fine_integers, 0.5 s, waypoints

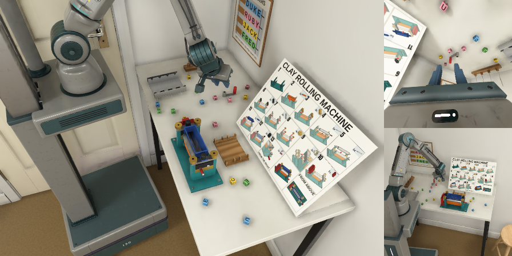R 516 -216 150, 51 21 -83, -56 82 -14, 30. Camera 24 -932 796, 32 62 -72, 89 -46 0
51636,-21617,14953,-8095,24243,566,3001

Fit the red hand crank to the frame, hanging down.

58598,-13490,7069,-4611,23211,1853,3001
